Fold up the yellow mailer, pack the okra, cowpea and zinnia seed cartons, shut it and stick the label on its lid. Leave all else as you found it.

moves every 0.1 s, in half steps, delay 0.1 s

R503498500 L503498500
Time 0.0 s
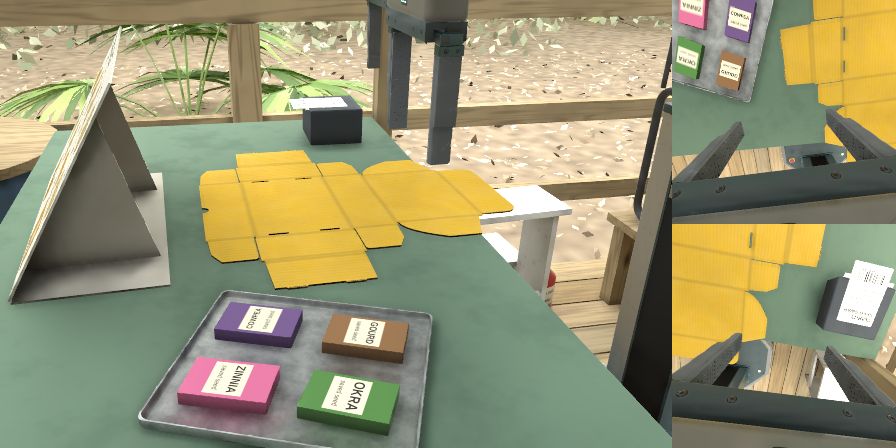C525 R522569565500600500475500597128e559503641 L523562438500600500475500597128e584501379

R503504500 L503504500
R503516500e497520497 L503516500e499518501
R503536500e497538497 L501536499e499536501
R501552499e499554496 L501552499e499552501
R501560499e500558497 L501560499e500556503
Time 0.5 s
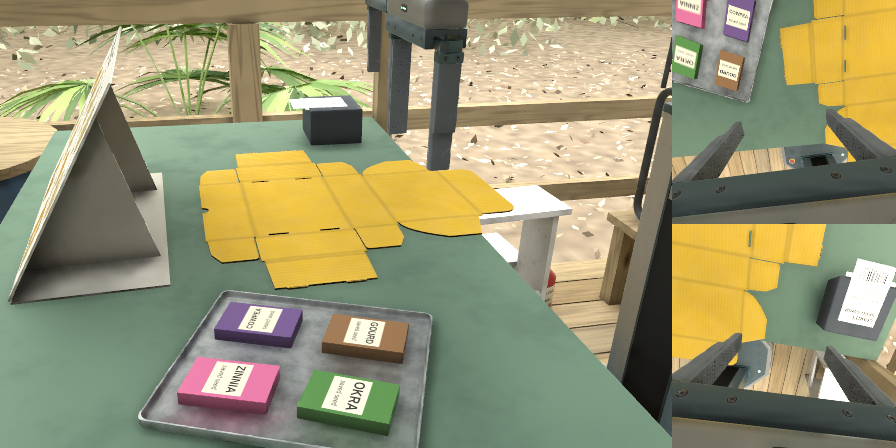C525 R522572565500600500475500597128e559505641 L523565438500600500475500597128e584503379

R501558499e500556497 L501558499e500556503
R503554500e499554499 L503554500e500554503
R503546500e497552497 L503548500e499552501
R503536500e496548498 L503538500e496546498
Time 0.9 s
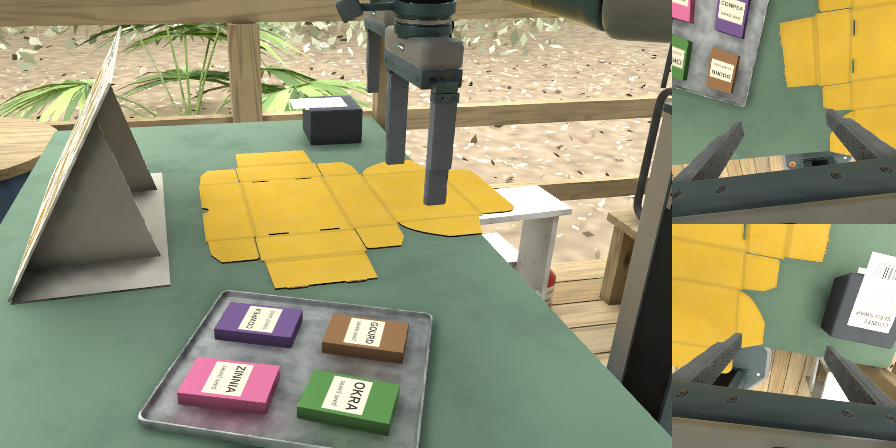C525 R522583565500600500475500597128e560515641 L523575438500600500475500597128e584513379

R501520499e496534498 Le496530498
hold
hold
hold
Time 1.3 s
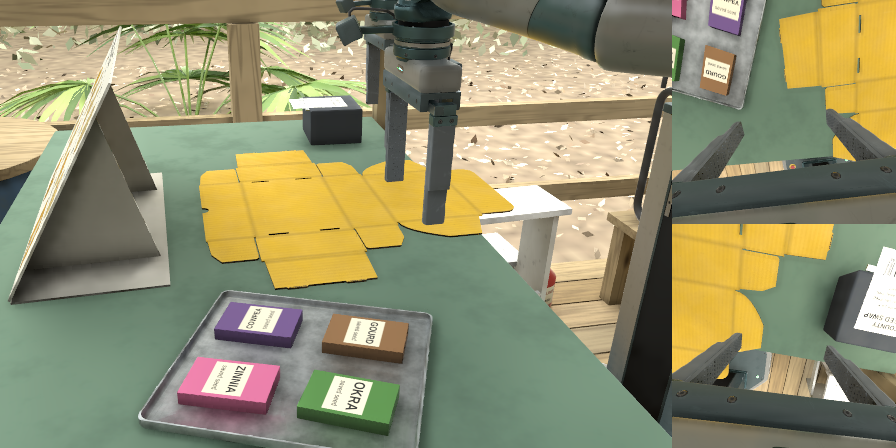C525 R522587565500600500475500597128e559521641 L523580438500600500475500597128e584519379

hold
R503500500
B500500499
B500503491
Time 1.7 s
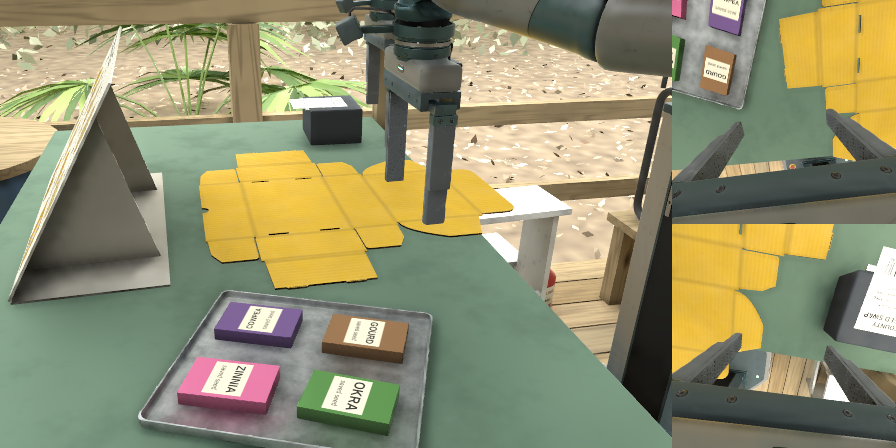C525 R522587565500600500475500597128e559521641 L523580438500600500475500597128e584519379

B500509476
B501516459
B501522445
B502525436
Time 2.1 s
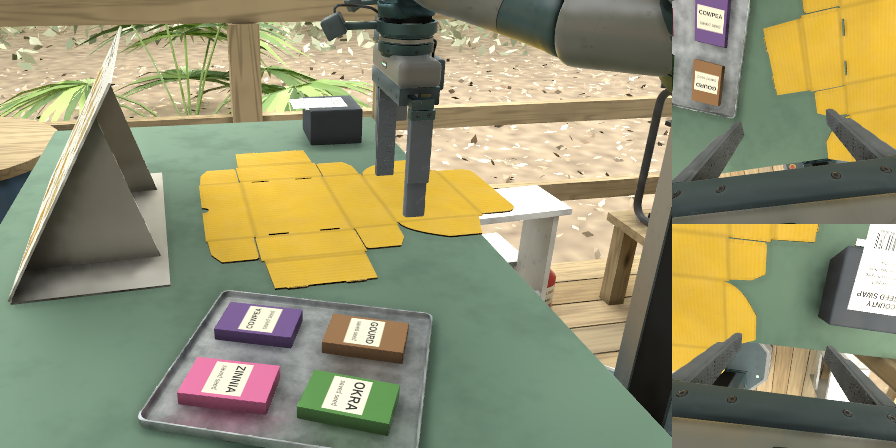C525 R528588571500600500484500599128e568521643 L518580445500600500484500599128e576519380

B502527431
B502526431
B501524436
B501520446
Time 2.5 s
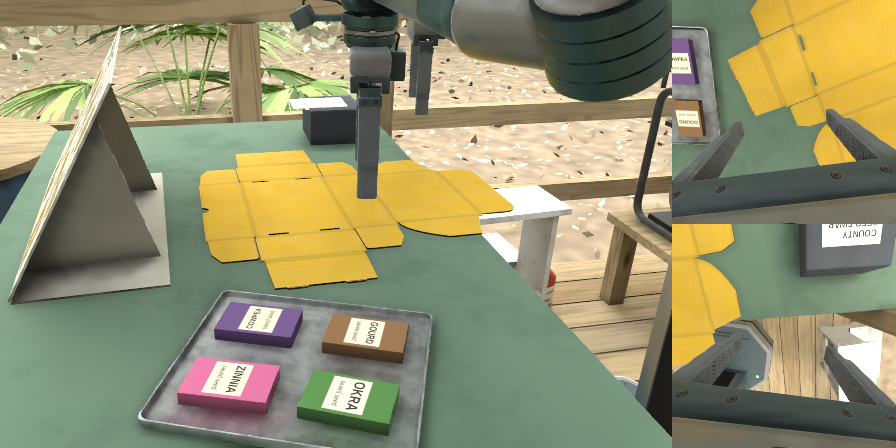C525 R543587581500600500504500600128e597521644 L508580459500600500504500600128e553519385

B501516460
B501509476
hold
hold
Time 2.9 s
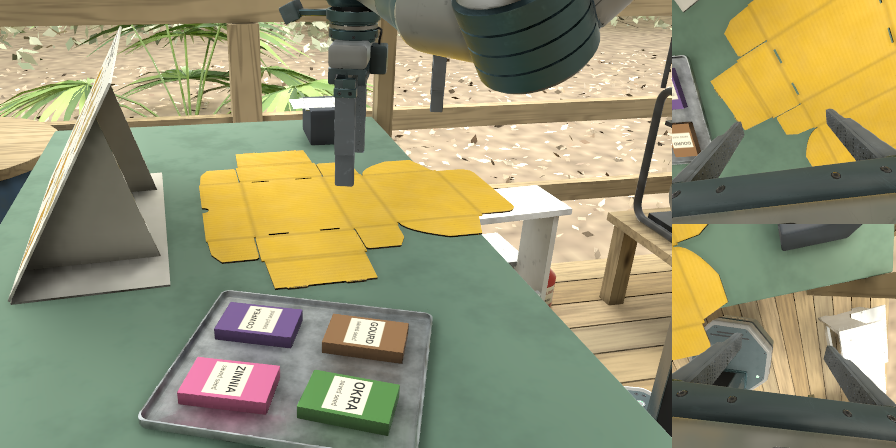C525 R551587585500600500514500599128e614521642 L504580468500600500514500599128e538519390

hold
hold
hold
hold
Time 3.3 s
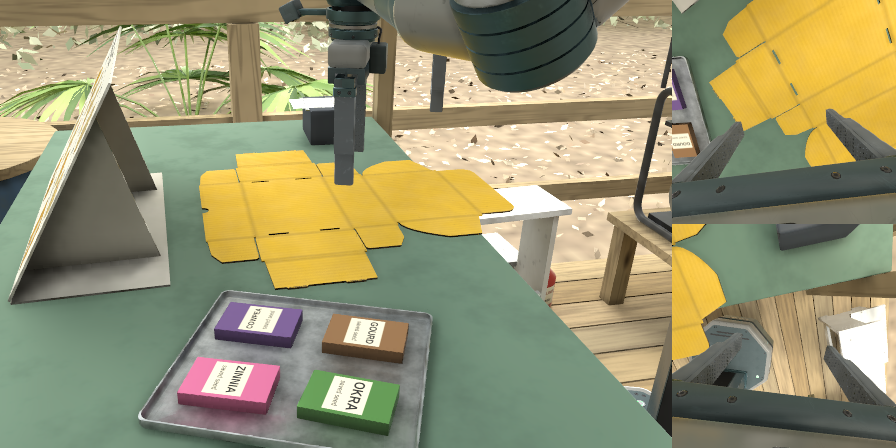C525 R551588586500600500514500599128e614521642 L504580468500600500514500599128e538519390

L501498499
R501496499e494506500 Le497504503
Re493510501 Le494508503
Re493518504 L501496499e493514501
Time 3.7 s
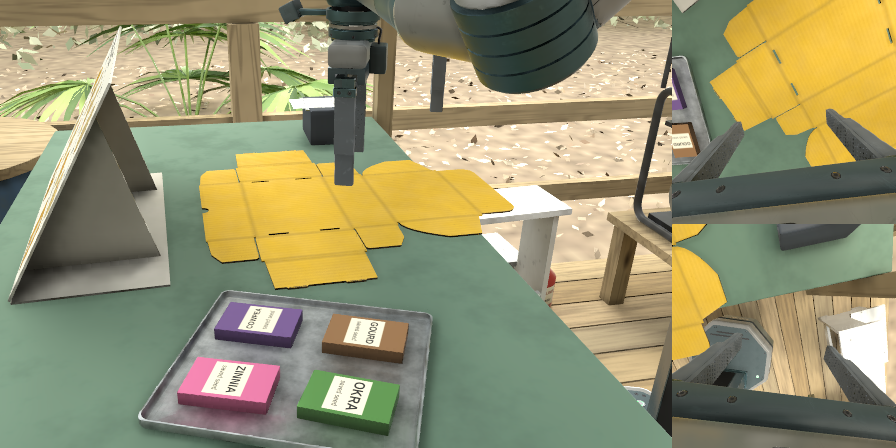C525 R551587585500600500514500599128e614521642 L504580468500600500514500599128e538519390

Re490522504 Le490520501
Re488528505 Le489524500
Re487532507 Le487526501
Re486534505 Le486528502
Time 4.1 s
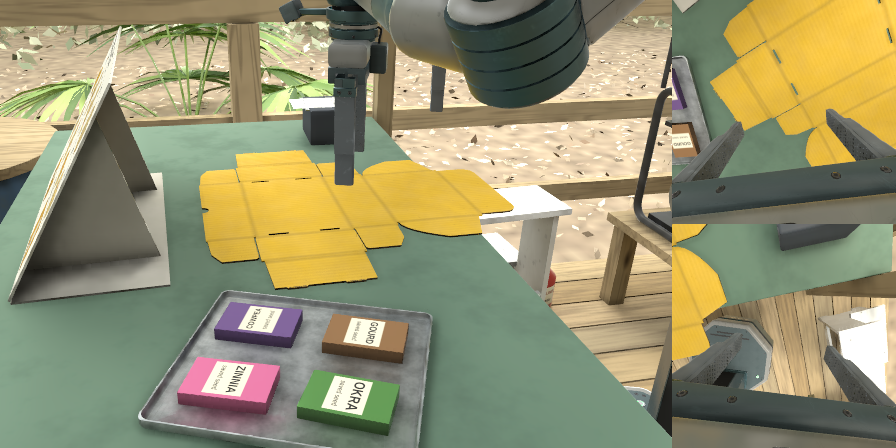C525 R551587585500600500514500599128e613525643 L504580468500600500514500599128e537522390

Re486534505 Le486528502
Re483534505 Le486530502
Re483532505 Le486528502
Re484530504 L501500499e487524504
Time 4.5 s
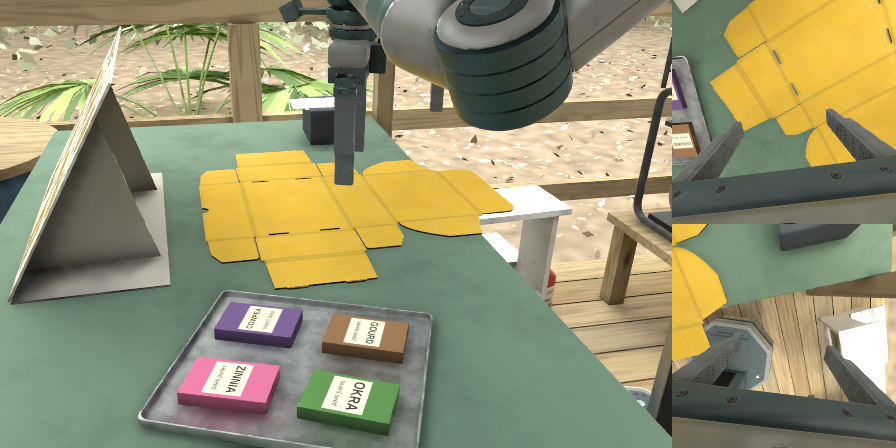C525 R551587585500600500514500599128e611530644 L504580468500600500514500599128e535527390

R501500499e489526502 L503500500e490520504
Re490520501 Le493516504
hold
hold
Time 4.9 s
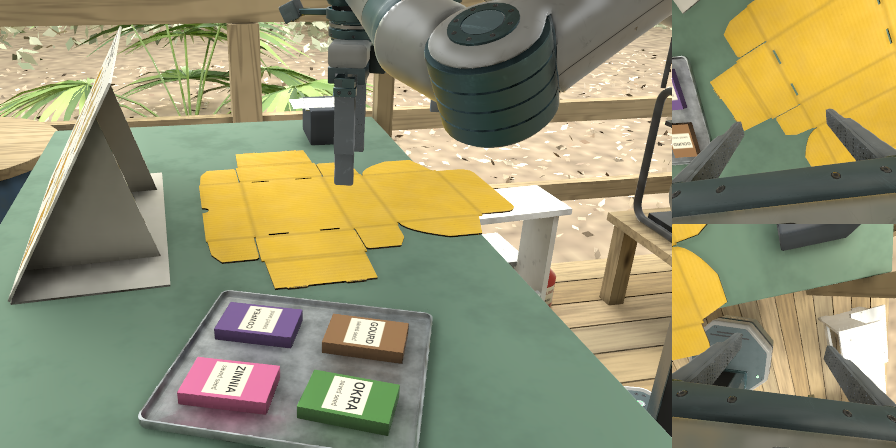C525 R551587585500600500514500599128e610535645 L504580468500600500514500599128e533531390

hold
hold
R492500486501498501497e482500495 L486500494500508500495e489482494
R481498468500496503500e462500489 L464500487501520499482e482462489
R461498438500492506490e429506473 L423500476501540499500e479450489
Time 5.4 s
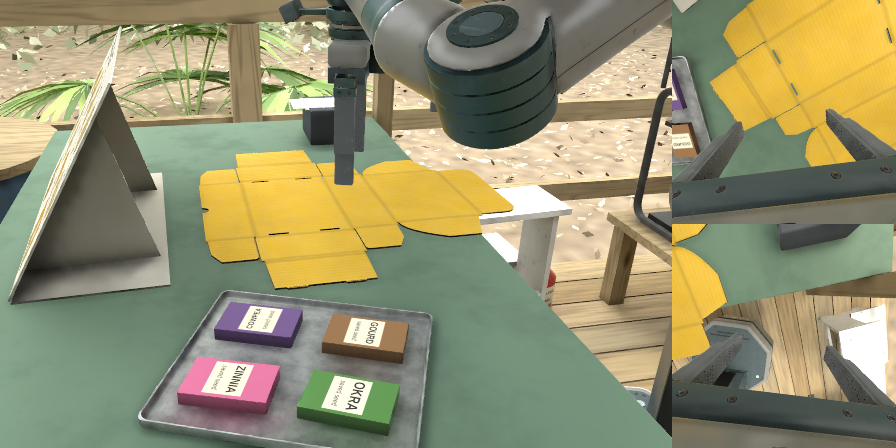C525 R551587585500600500514500599125e609535645 L504580468500600500515500599123e533530390

R442498412500490508479e402510457 L391500468504558499486
R429498389500486511500e380508442 L371502467504570499500
R422498378501484513489e375512428 L366504474504574499494
R421498374501484513500e374504421 L374512497504578499500
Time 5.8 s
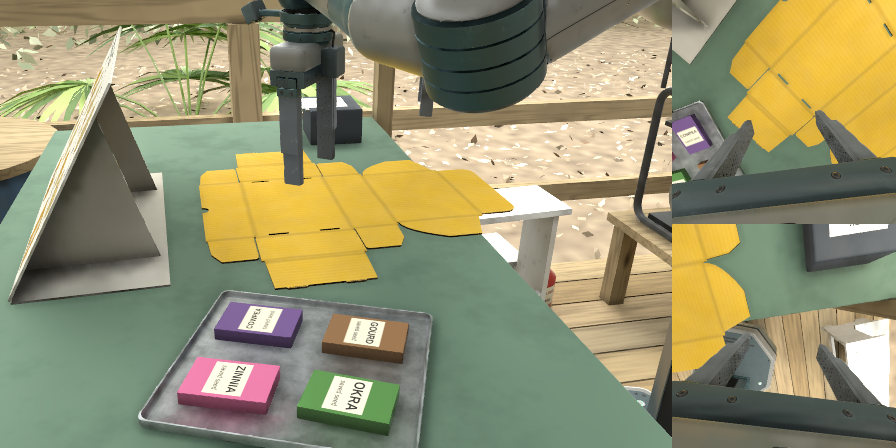C525 R542588572496600500508500600104e594536639 L488581464502600501543498590096e529522389

R420500373501484513497e381508411 L387524526506580500500
R420502373498484513500e394514404 L407538562503580500500
R420504373498484513500e407522398 L425550589503578500500
R421506374498484513500e417522394 L440564608503570500500
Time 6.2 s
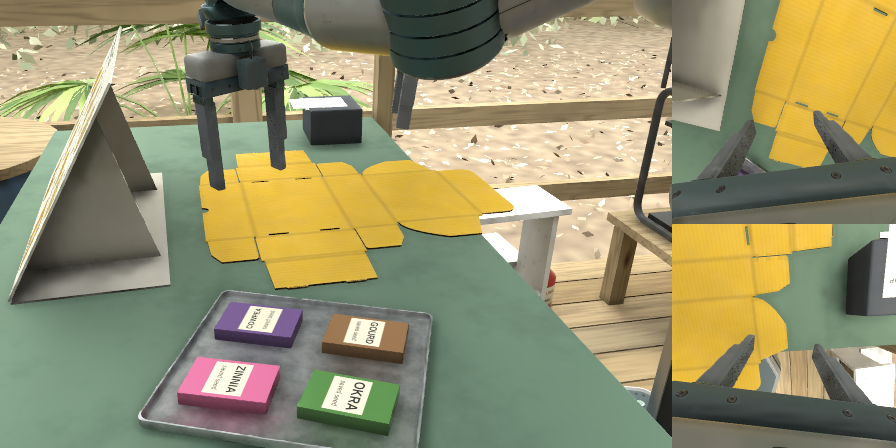C525 R528588550489599500498500600090e573538624 L467585466506600503579494561090e522518402

R422508373498484513500e425518393 L449572610501560501500
R422510373497484514500e432512394 L464566588501542501500
R422512373497484514500 L478552559500526503500
R425512381497486514500 L491530528
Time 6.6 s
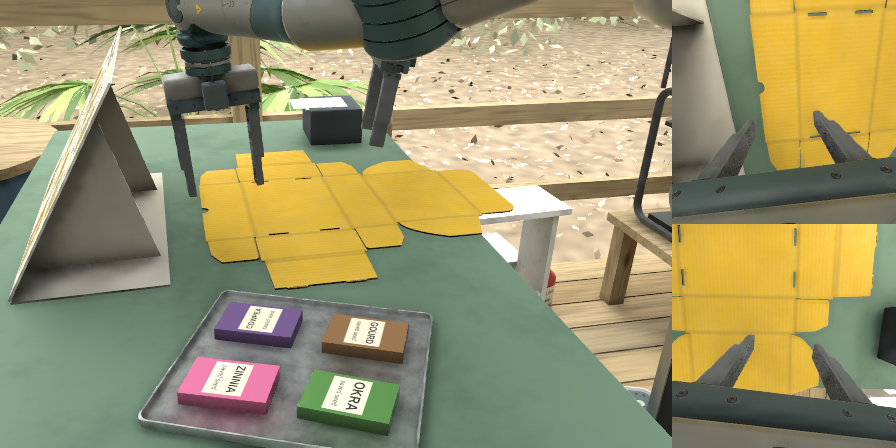C525 R514590528482598498489500599090e559541605 L457596484508600502596492527090e517519427

R430514387498486513500
R432526389498488513500
R434538392498488510500
R448544415
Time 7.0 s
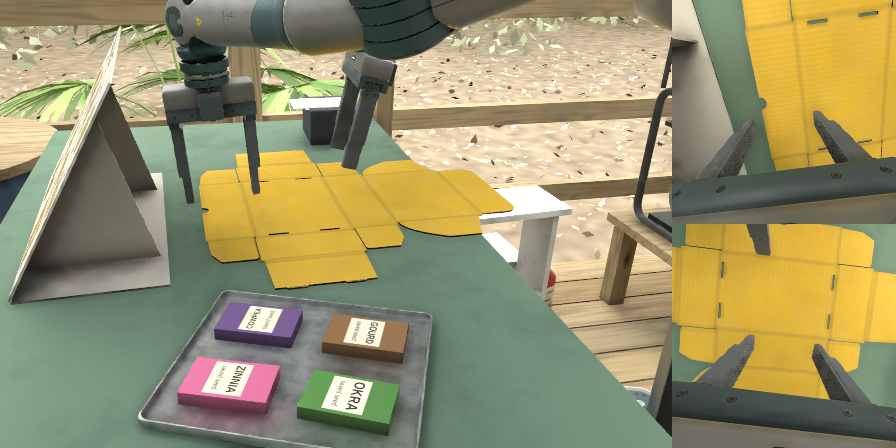C525 R501593508476597495480500598090e550542588 L456600487507600501597493523090e517521433

R467538446498496504500
R484524477
hold
hold
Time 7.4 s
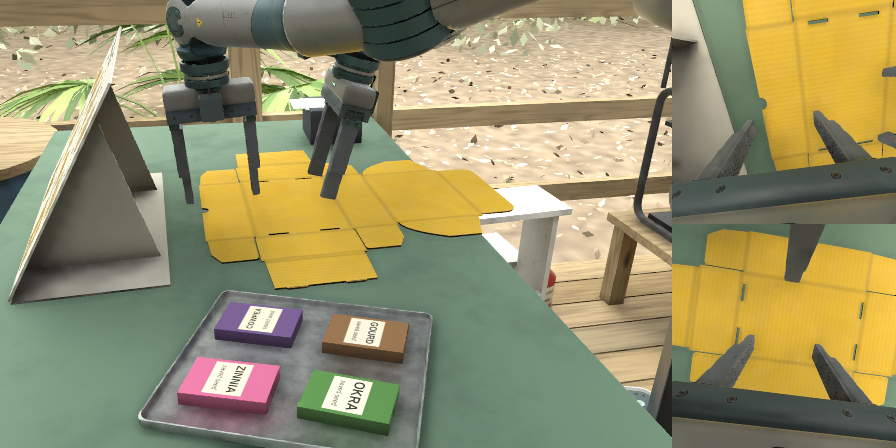C525 R493599496474596494477499597090e548544576 L456601487507600501597493523090e517521433

hold
hold
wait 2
R504498502 L504496502
L506494503
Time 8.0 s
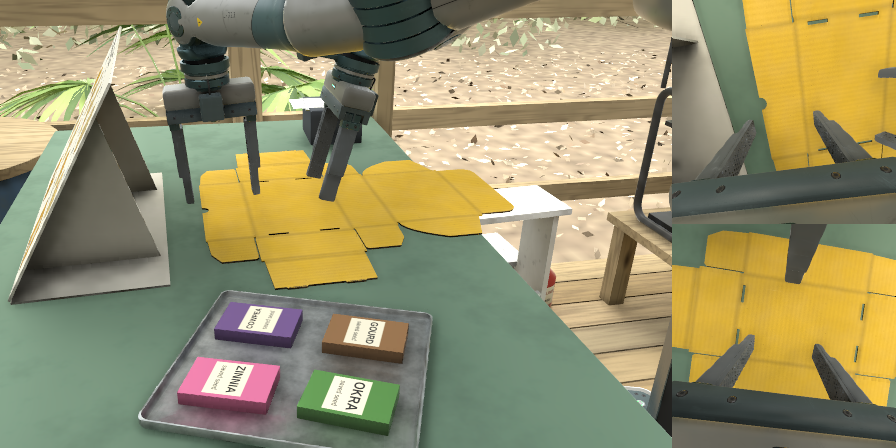C525 R493600496473596494477500597090e548544576 L456601487507600501597493523090e517521433

R504498502
hold
hold
R500518500 L503502500
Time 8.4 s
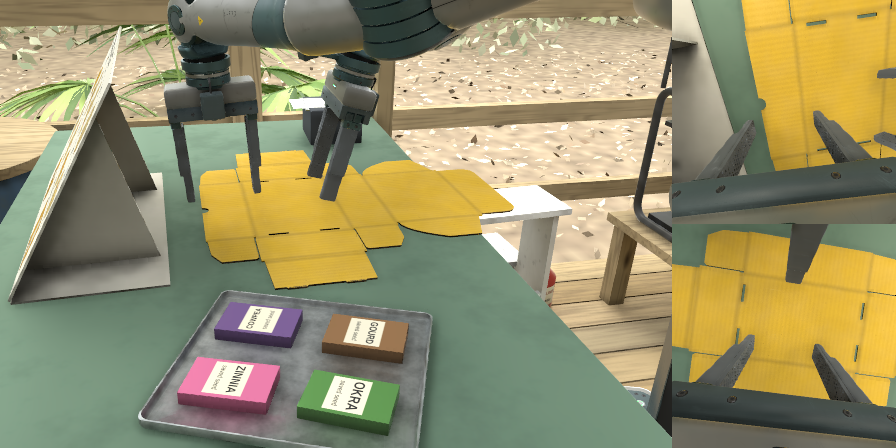C525 R493600496473596494477500597090e548544577 L456600488507600501597493523090e517521432

R499536499 L503508500
R500546497e509514495 L501518499
R500542497e507512496 L501524499501500501500
R499530499 L501522499
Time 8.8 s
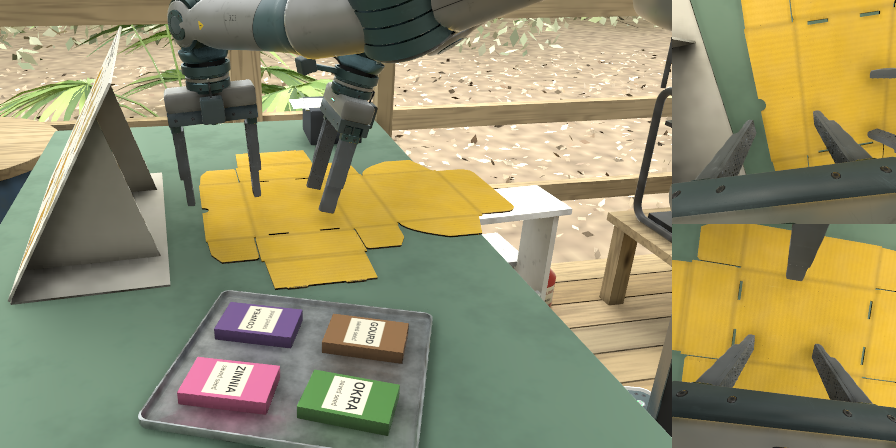C525 R493606496474596494477500597090e549546576 L456602487507600501597493523090e517521433

R500520500 L503516500
L503508500
R500512500
hold
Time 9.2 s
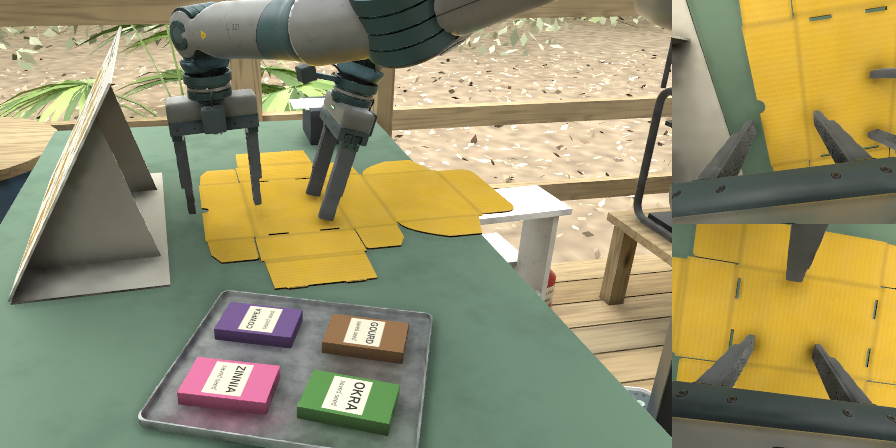C525 R493608496473596494477500597090e549547576 L456605487506600502597493523090e518523434

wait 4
L500498497
hold
hold
hold
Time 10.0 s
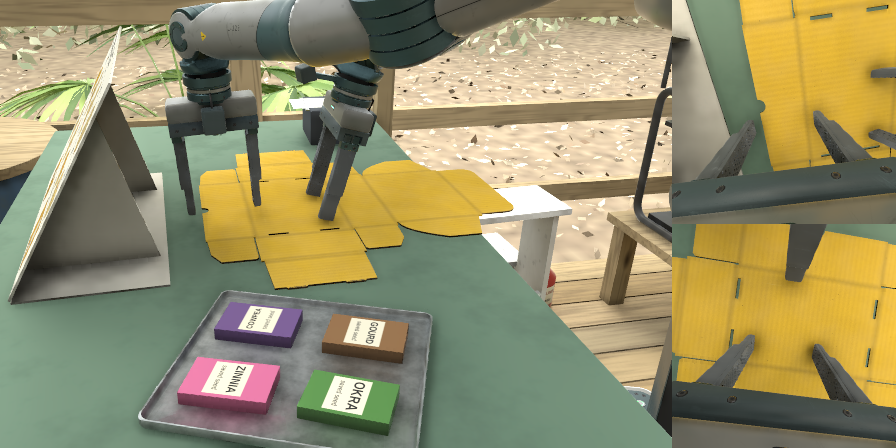C525 R493608496473596494477500597090e549547575 L456605487506600502597493523090e518523434

R499514499 L503516500
R499518499 L507530502499500499500
R499520499 L517530503
R499522499 L524514505
L525506504
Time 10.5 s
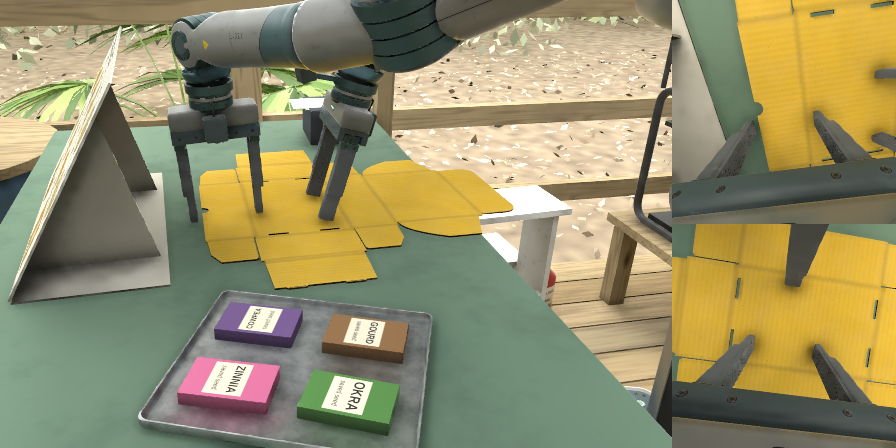C525 R493608496473596494477500597090e549547575 L457608487507600501597493523091e518525435

L525504504
L517496503
L515488502
L515476502
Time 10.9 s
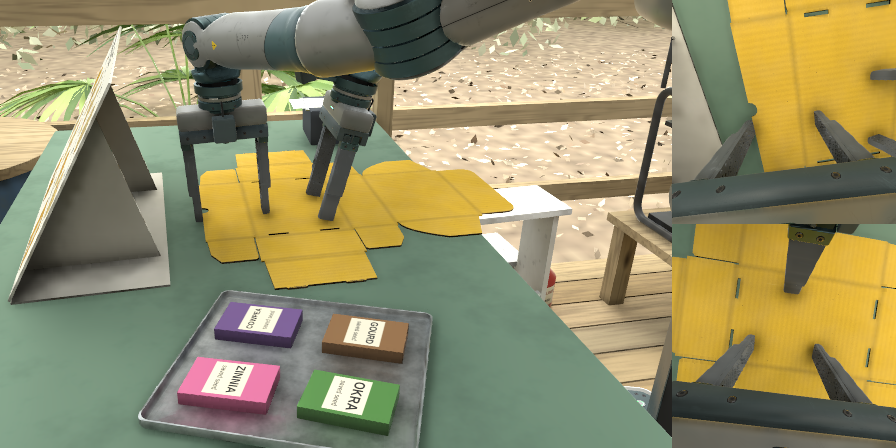C525 R493608496474596494477500597090e549546575 L459609488505600501597495523093e519526432

L517466503
L520460504
L527456505
L538454508
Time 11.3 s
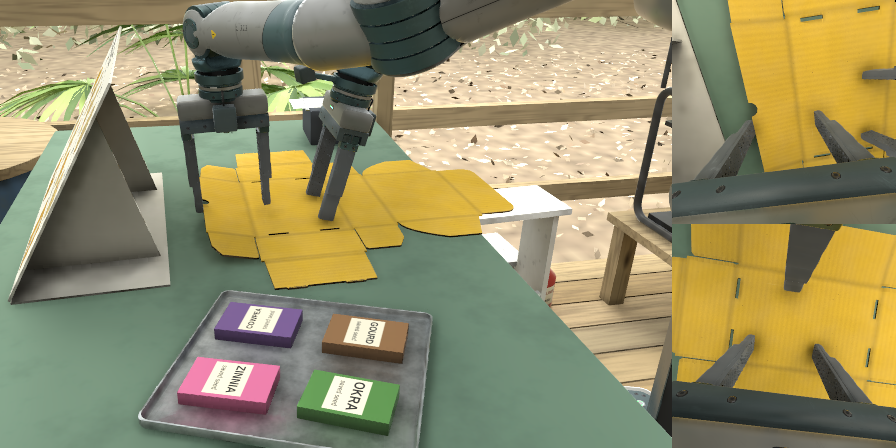C525 R493608496474596494477500597090e549546575 L460604488505600501597495523093e518524430

L544456509
L515474502
L478498494
L459534489
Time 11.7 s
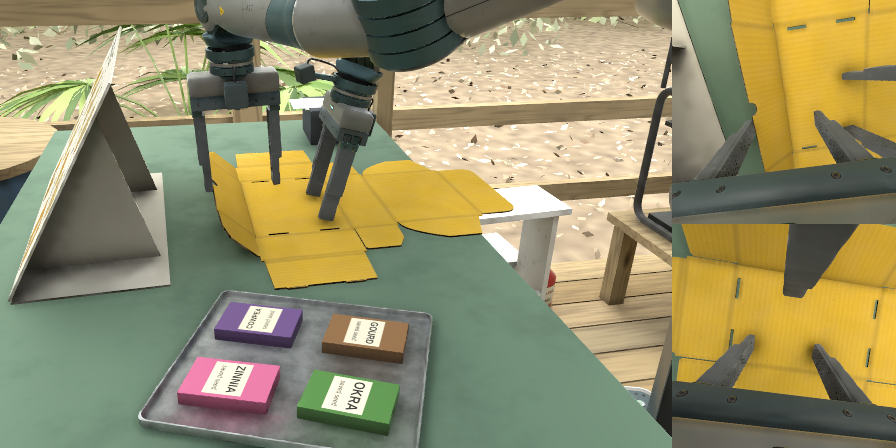C525 R493608496474596494477500597090e549546575 L464596489504600501597496523092e518522426

L461556490
L480568494e506516541
L497560497
L513536502
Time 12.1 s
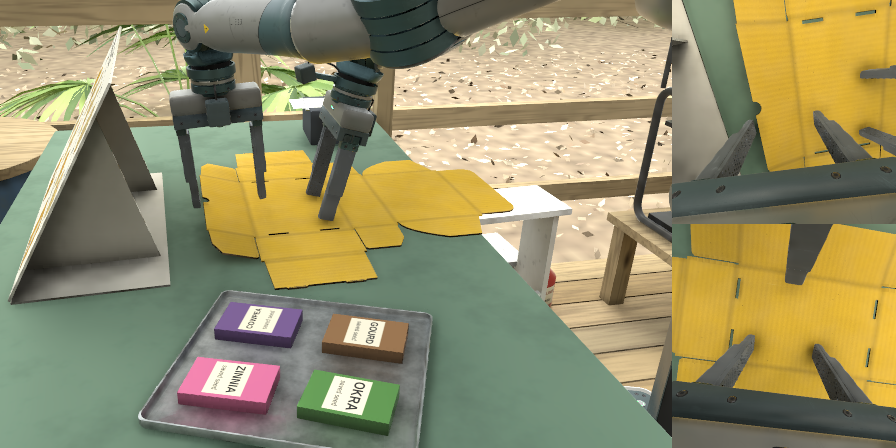C525 R493608496474596494477500597090e549547575 L458604488508600501597492523090e518524433

L521510505
L520486504
L515472502
L520460504500500497500
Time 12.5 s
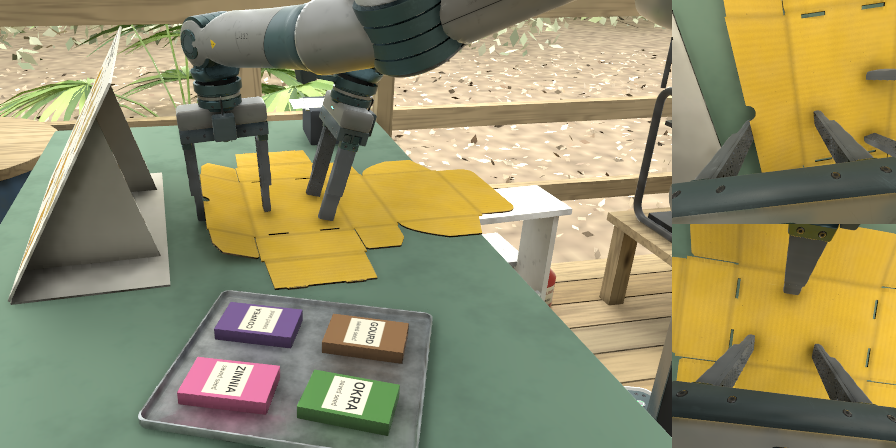C525 R493608496474596494477500597090e549546575 L460608488506600501597493523092e519525432

L527452505502500493500
L531446507503500489500
L531446507505500485484
L534452507505500482500
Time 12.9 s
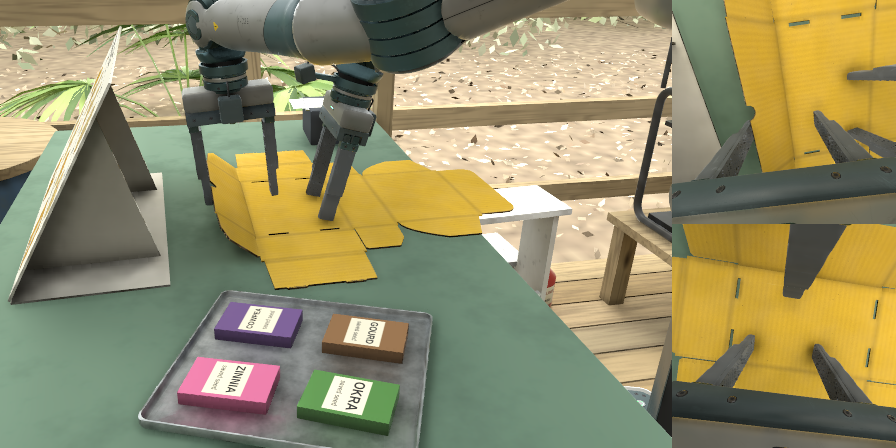C525 R493608496474596494477500597090e549546575 L464600489509600502597491523091e518523429

L541462509505500479462
L545482510506500478500
L548498510505500476481
L552514512505500479500
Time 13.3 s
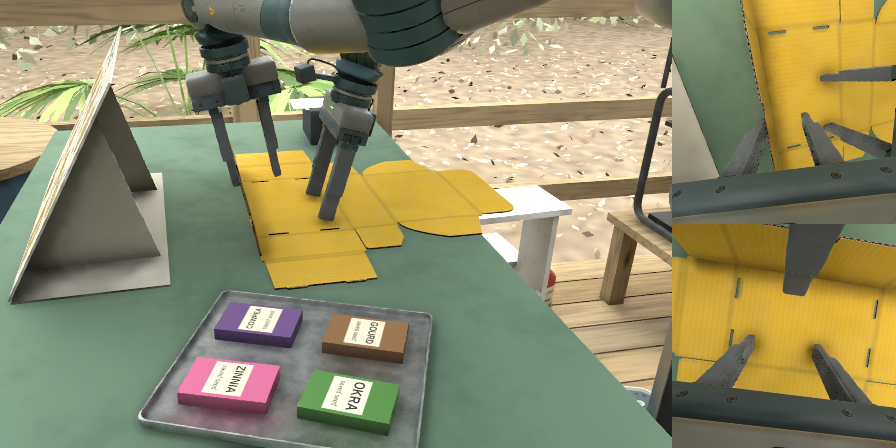C525 R493608496474596494477500597090e549546575 L470594490520598505595480522054e517522428

L559524513504500480500
L556534513503500486500e510526502
L549542512503500489500e511526500
L538544508
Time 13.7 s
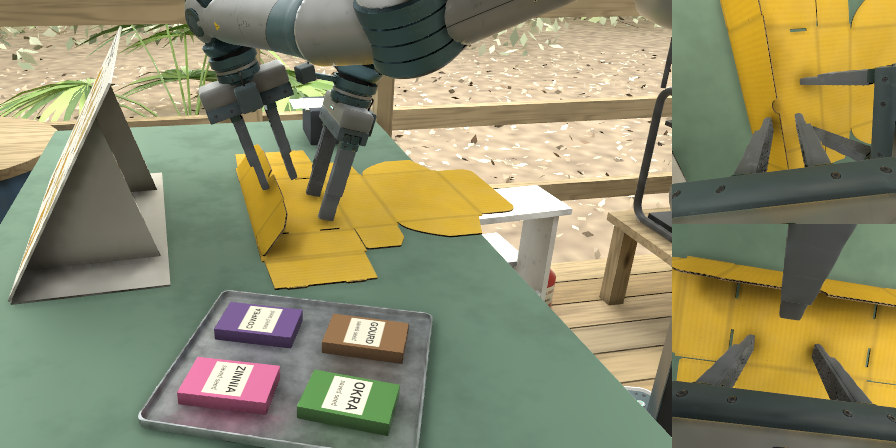C525 R493608496474596494477500597090e549546575 L478597492530595507592469522035e519525429

L534544507
L531546507
R497522497 L527544505
hold
